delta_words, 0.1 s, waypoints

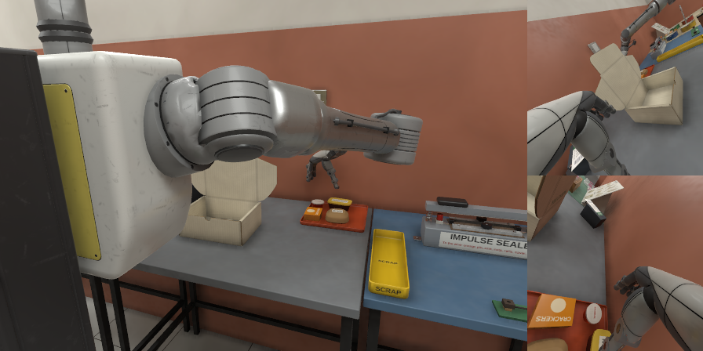R 206 350 1112, 13 97 19, -66 -6 75, 100, tips 9 -6 134, 25 110 136, 6 111 135, -11 111 131. L -384 315 1023, 27 95 13, -86 30 -40, 104, tips 9 10 133, 25 -112 135, 6 -113 135, -12 -114 131. Base. Camera 1265, -1 28 96, 100 2 0

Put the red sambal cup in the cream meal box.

R left 12 down 45 away 18 tipaway 0 close 17t502510500i500491500m500490500r500490500 L left 2 down 1 away 2 cw 1 close 1t500500500i500500500m500499500r500500500 B500500500
